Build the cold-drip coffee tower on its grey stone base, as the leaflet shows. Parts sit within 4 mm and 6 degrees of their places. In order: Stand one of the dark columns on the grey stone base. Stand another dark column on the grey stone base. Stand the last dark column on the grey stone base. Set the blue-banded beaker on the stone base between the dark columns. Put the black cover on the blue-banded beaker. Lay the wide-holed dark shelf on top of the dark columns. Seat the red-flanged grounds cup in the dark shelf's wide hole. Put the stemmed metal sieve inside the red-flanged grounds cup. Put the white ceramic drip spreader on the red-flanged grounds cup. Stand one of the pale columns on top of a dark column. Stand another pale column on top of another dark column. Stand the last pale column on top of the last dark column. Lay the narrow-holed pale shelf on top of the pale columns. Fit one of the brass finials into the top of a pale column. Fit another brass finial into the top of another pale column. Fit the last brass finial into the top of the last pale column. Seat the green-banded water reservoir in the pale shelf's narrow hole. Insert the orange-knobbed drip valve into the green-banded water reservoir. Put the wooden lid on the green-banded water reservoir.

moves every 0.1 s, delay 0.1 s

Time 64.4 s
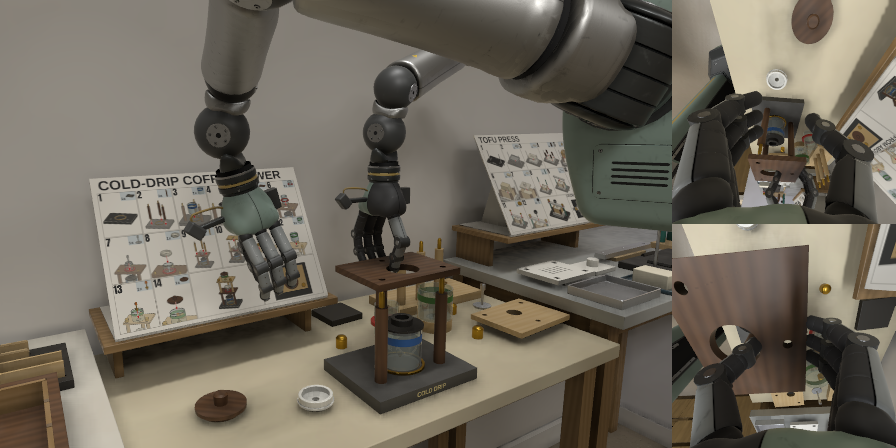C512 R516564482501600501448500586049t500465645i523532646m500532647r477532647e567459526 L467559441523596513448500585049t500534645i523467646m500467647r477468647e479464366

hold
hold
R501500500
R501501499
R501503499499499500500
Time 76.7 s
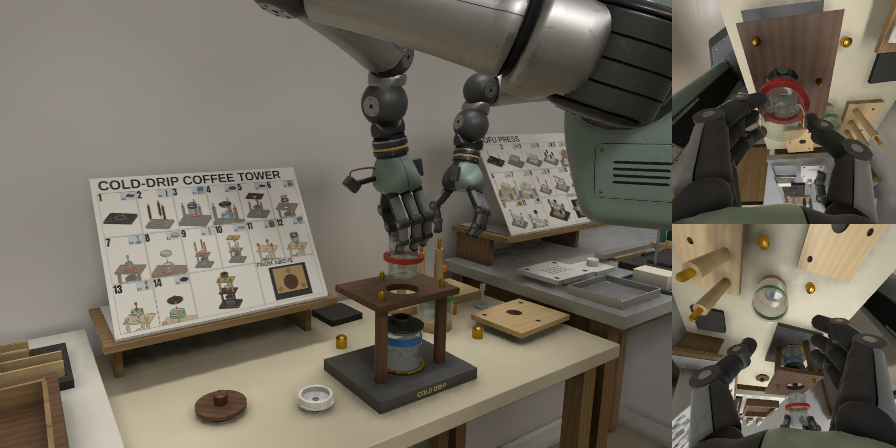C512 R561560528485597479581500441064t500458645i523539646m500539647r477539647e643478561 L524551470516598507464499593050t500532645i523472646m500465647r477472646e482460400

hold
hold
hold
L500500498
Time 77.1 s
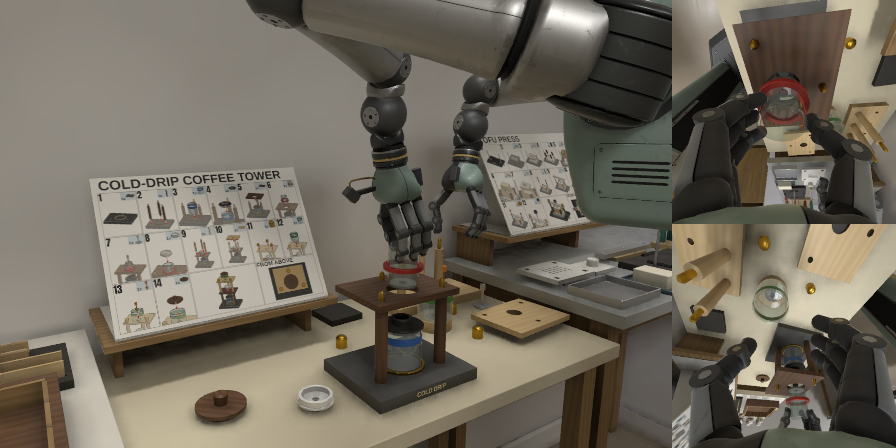C512 R561560528485597479581500441064t500458645i523539646m500539647r477539647e643478561 L524554470516598506464500593050t500532645i523472646m500465647r477472646e481462401

L499501498
L499501498
L499501498
L500502498
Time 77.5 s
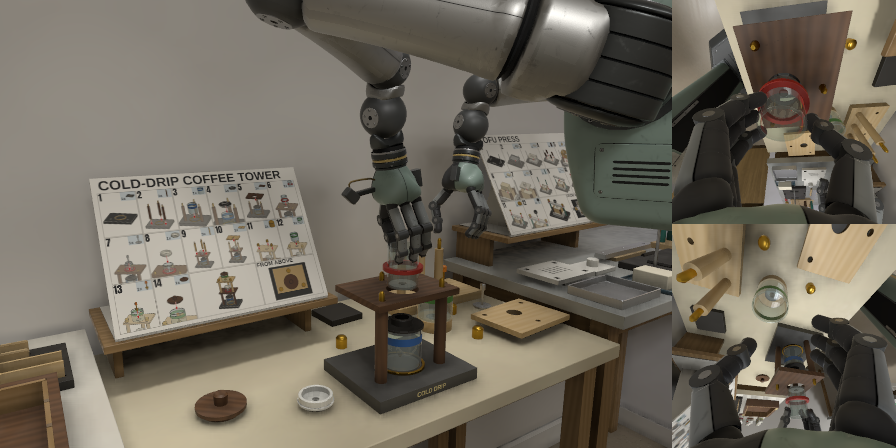C512 R561560528485597479581500441064t500458645i523539646m500539647r477539647e643478561 L523555470516598506464500593050t500532645i523472646m500465647r477472646e481462401

L500502498
L501502498
L501503499e501499503
L500505499
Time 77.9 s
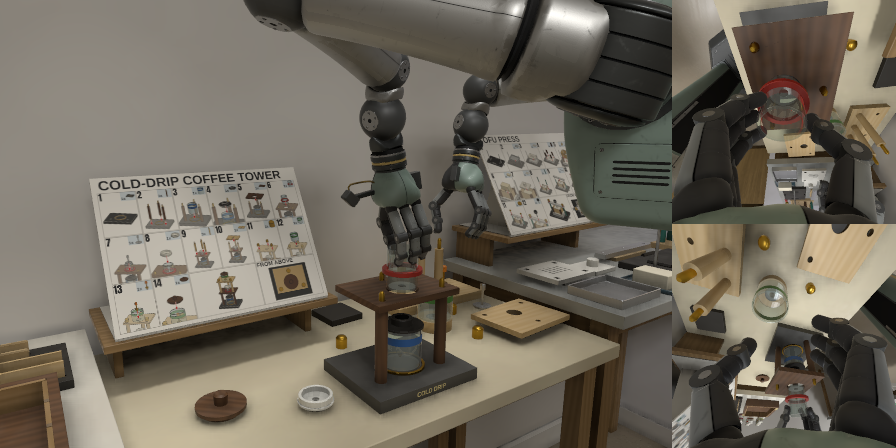C512 R561560528485597479581500441064t500458645i523539646m500539647r477539647e643478561 L523556470516598506464500593050t500532645i523472646m500465647r477472646e481462401

L500504499
L501504498
L501505498
L501505498
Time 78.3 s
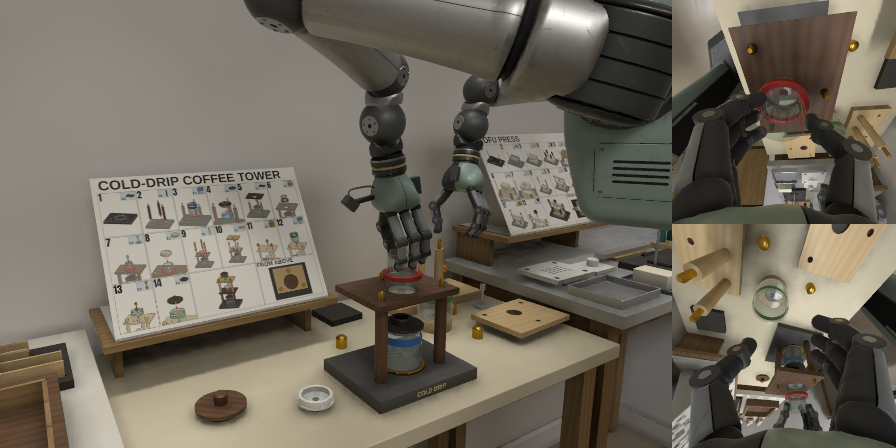C512 R561560528485597479581500441064t500458645i523539646m500539647r477539647e643478561 L523559470516598506464500593050t500532645i523472646m500465647r477472646e481463402

L500504499
L500504499
L500504498
L501504498
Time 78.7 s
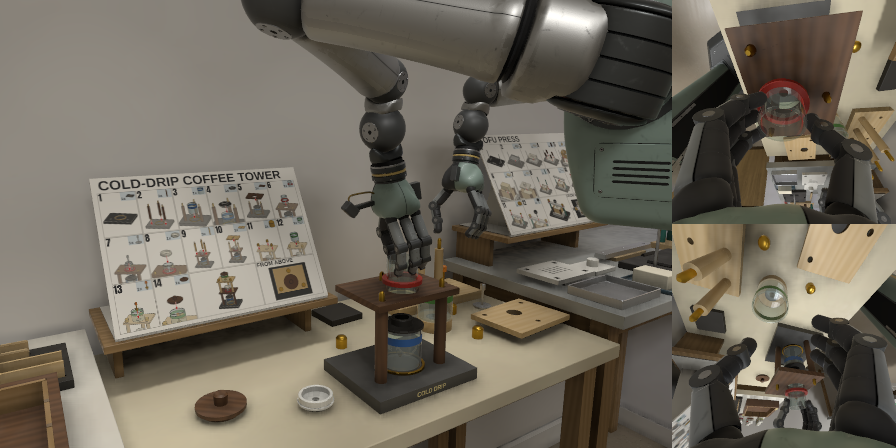C512 R561560528485597479581500441064t500458645i523539646m500539647r477539647e643478561 L523561470516598506464500593050t500532645i523472646m500465647r477472646e481465402

L501505498
L500505499
L500504499
L500503499
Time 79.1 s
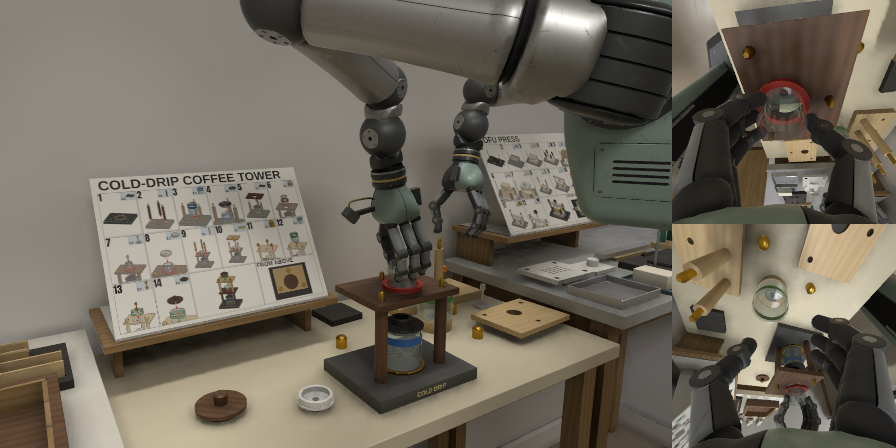C512 R561560528485597479581500441064t500458645i523539646m500539647r477539647e643478561 L523563470516598506464500593050t500532645i523472646m500465647r477472646e481466403

hold
L501499498
hold
hold
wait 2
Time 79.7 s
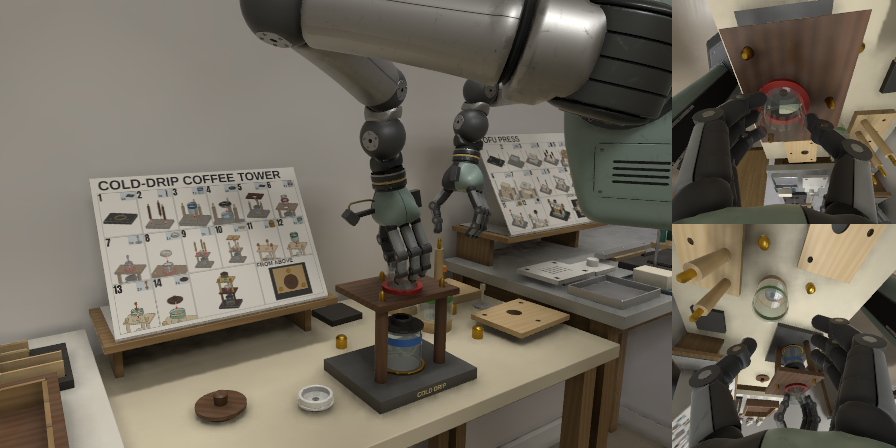C512 R561560528485597479581500441064t500458645i523539646m500539647r477540647e643478561 L523564470516598506464500593050t500532645i523473646m500465647r477472646e481466403

hold
Ri500501500r500501500
Rt500495502i500509501m500505501r500509501
Rt500488503i500527500m500516502r500526500
Rt500474502i500542495m500526501r500542495
Rt500472499i500545487m500528499r500545487
Rt500478497i500532486r500532486
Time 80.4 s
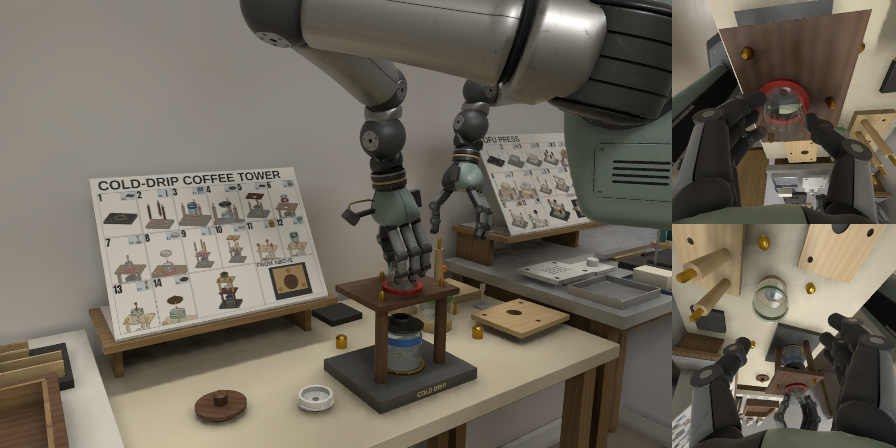C512 R561560528485597479581500441091t500446648i523566647m500555649r477565647e643478561 L523564470516598506464500593050t500532645i523473646m500465647r477472646e481466403

Rt500489497i500519488m500509498r500519488
Rt500495498i500511491r500512491
hold
R502499500t500500499i500504497m500499500 Lt500490498i500503499m500510498r500504499
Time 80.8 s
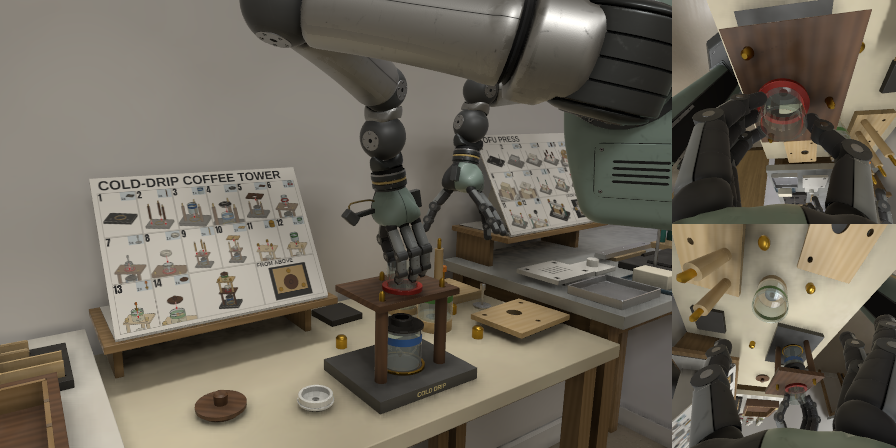C512 R561560528485597479581500441126t500426646i523599632m500573647r477599632e643478561 L523564470516598506464500593050t500532645i523473646m500465647r477472646e481466403

R509499509502500499500t500505500m500495500 L500499499t500497500i500501500m500503500r500501500
R517499520505501497500t500508500m500492500 Lt500501500i500499500m500499500r500499500
R526500530507502495500t500510500m500490500e513491497
R531502537508502494500t500510500m500490500e516486496 Li500499500m500499500r500499500
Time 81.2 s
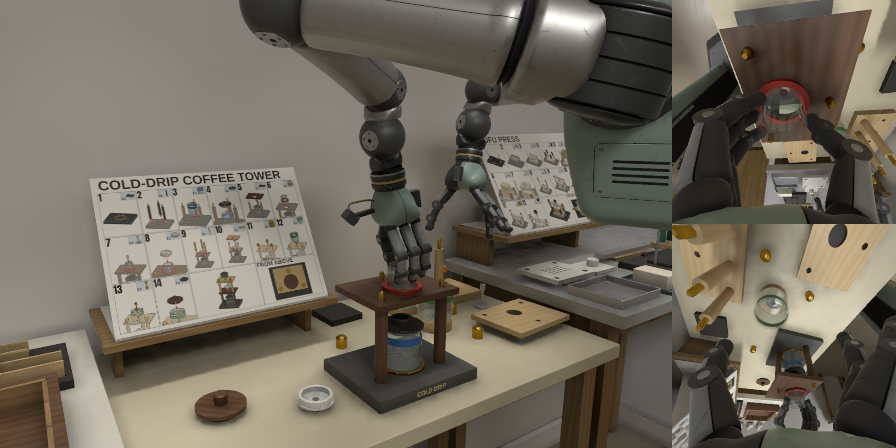C512 R565560533487598483581500441120t500430645i523603629m500568647r477603629e646478560 L523564470516598506464500593052t500534645i523472646m500464647r477472646e481466403

R533507540509502493500t500508499m500490499 L500499498t500501500i500499500m500499500r500499500
R532515538510502493500t500506499m500490499 L500497498t500503500i500497500m500497500r500497500
R528527533509502494500t500506500m500490500 L500490499t500507500i500491500m500494500r500491500
R523537527506501496500t500506500m500490500 L500482498t500508500i500489500m500494500r500490500
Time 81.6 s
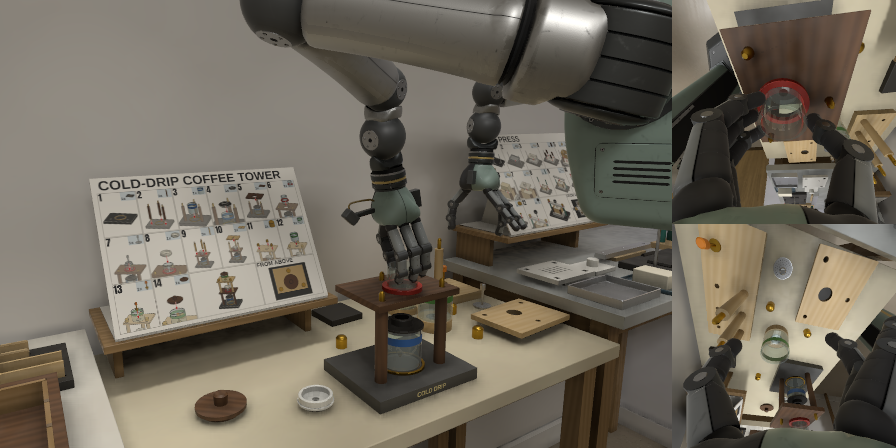C512 R580563550497600495579500439096t500441645i523603629m500555647r477603629e653476559 L523563470516598506464500593056t500535645i523470646m500462647r477470646e481466402

R516545518503501498500t500508500m500489500 L496475495t500505500i500492500m500497500r500492500
R509548509t500509500m500489500 L489473492500499499500
R504541503t500509500m500488500 L474482484500497499500m500501500
R501530499501500500500t500508500m500488500 L461493477501496498500m500502500
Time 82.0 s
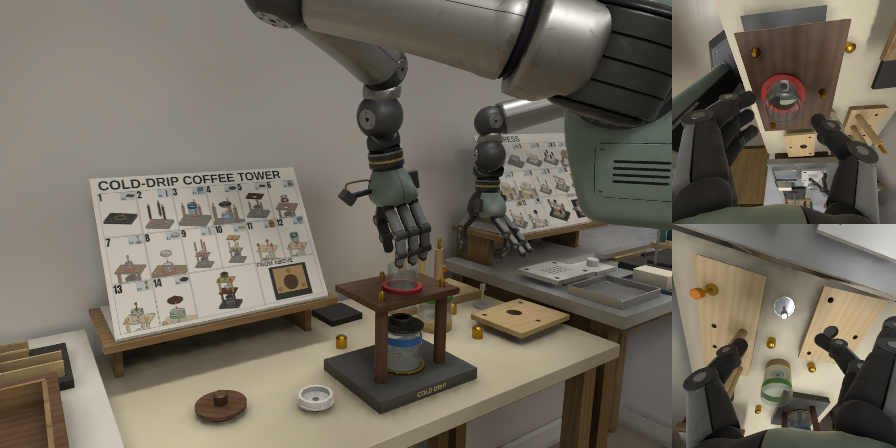C512 R587582559501600499578499437076t500448645i523603629m500542647r477603629e655483559 L521554468516598507463500593066t500541645i523461646m500457647r477461646e481461398

R499515498t500508500m500488500 L456499473501496498500
Rt500508500m500489500 L456499473501496498500e499501465
Rt500509500m500493500 L457499474501496499500
Rt500510500m500495500 L457498474501496499500
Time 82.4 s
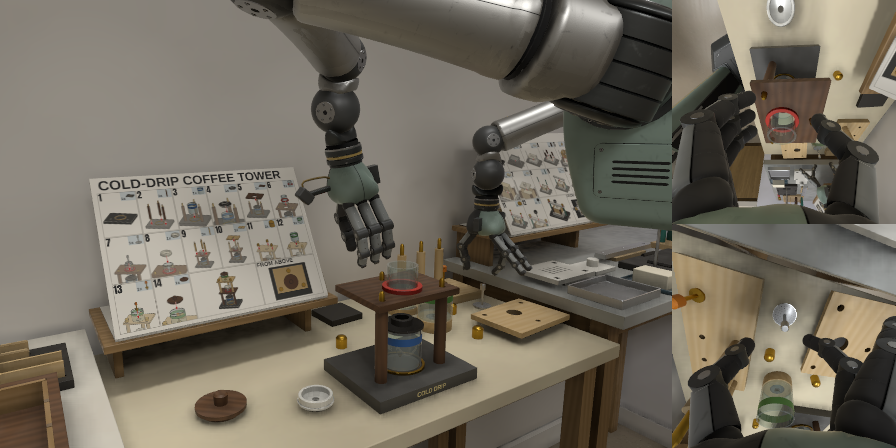C512 R587591559501600500578499438054t500457645i523603629m500528647r477603629e653485559 L503552459519598509458500591065t500542645i523460646m500459647r477460646e479462381

Rt500511500m500496500 L457499474501496498500
Rt500512500 L456499474501496498500
Rt500512500m500498500 L457500475501496499500
Rt500505499i500498501m500491498r500499501 L460499477501496499500
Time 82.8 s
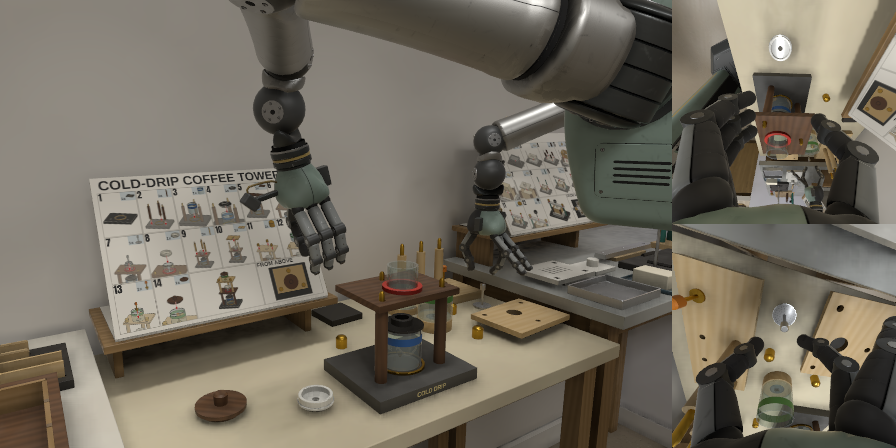C512 R587591559501600500578500437036t500468645i523603629m500523647r477603629e653485559 L483552449521597512452500588065t500542645i523460646m500459647r477460646e479464368

Rt500501500i500499500m500499500 L469499481500497499500
Rt500503500i500501500 L478499485500498500500e501498498
L489499493
Rr500500499
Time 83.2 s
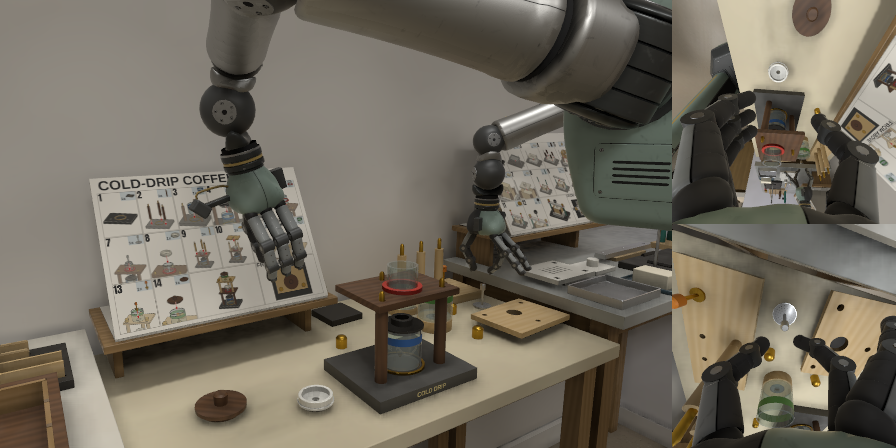C512 R587590559501600500578500438028t500474645i523602629m500519646r477602630e653485559 L469552442522597513448500586065t500542645i523460646m500459647r477460646e479465364

hold
Rr500501499
hold
Rr500503498
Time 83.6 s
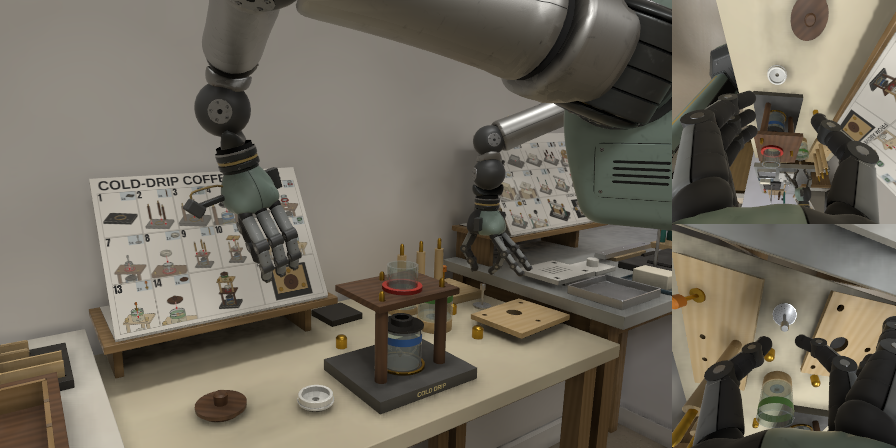C512 R587591559501600500578500438026t500477645i523603629m500521647r477599632e653485559 L468552441522597514448500586065t500542645i523460646m500459647r477460646e480464364

R501499499r500503497
Rr500502498
hold
hold
